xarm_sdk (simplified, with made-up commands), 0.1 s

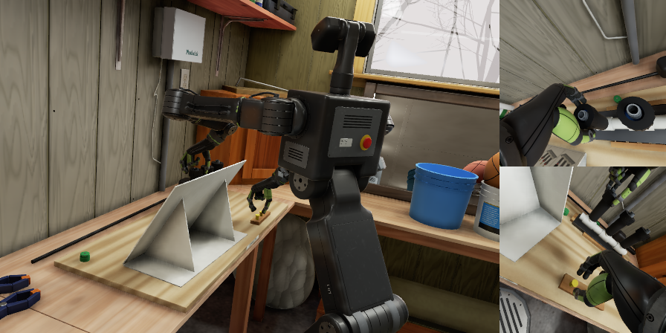R 309 25 72, 0 0 -100, 83 56 0, 25, tips 15 27 125, 24 67 125, 6 67 125, -10 40 66, -21 39 60. L 501 208 178, 1 -2 -100, -52 -85 1, 57, tips 15 -11 125, 24 -82 126, 6 -83 126, -10 -40 66, -22 -39 59. Base. Camera -830 901 584, 79 -56 -24, -55 -83 12
right.set_servo_cartesian([308.8, 25.0, 72.0, -180.0, 0.2, 123.8])
right.set_gripper_position(225)
right.move_thumb(15.0, 26.6, 124.6)
right.move_index(23.8, 67.2, 125.3)
right.move_middle(6.2, 67.0, 124.9)
right.move_ring(-9.8, 40.1, 65.9)
right.move_little(-21.4, 39.0, 59.9)
left.set_servo_cartesian([501.1, 208.0, 177.8, 179.3, -1.0, -31.4])
left.set_gripper_position(501)
left.move_thumb(15.1, -11.0, 124.6)
left.move_index(24.2, -82.5, 125.6)
left.move_middle(6.1, -82.9, 125.7)
left.move_ring(-9.8, -40.2, 66.2)
left.move_little(-21.6, -39.1, 59.4)
base.move(0.0, 0.0, 0.0)

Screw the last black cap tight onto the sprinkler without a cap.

right.set_servo_cartesian([308.9, 25.2, 72.1, -179.9, 0.1, 123.8])
right.set_gripper_position(223)
right.move_thumb(15.2, 26.7, 124.6)
right.move_index(23.1, 66.8, 125.6)
right.move_middle(6.2, 67.1, 124.9)
right.move_ring(-9.9, 40.1, 65.7)
right.move_little(-21.2, 38.9, 60.0)
left.set_servo_cartesian([500.5, 207.2, 176.6, 179.3, -0.4, -4.0])
left.set_gripper_position(506)
left.move_thumb(14.9, -11.1, 124.6)
left.move_index(24.2, -82.6, 125.6)
left.move_middle(6.0, -83.7, 125.7)
left.move_ring(-9.9, -40.0, 65.6)
left.move_little(-21.5, -38.7, 58.9)
base.move(0.0, -0.1, 0.0)
